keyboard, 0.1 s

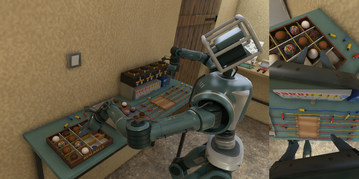R 310 554 1293, 1 100 0, 45 -1 89, 110. L -203 686 830, -67 74 2, 2 -1 100, 43. Base. Camera 731, 4 45 89, 100 -10 0

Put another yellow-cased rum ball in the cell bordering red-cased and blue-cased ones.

L> d5 r9 w3
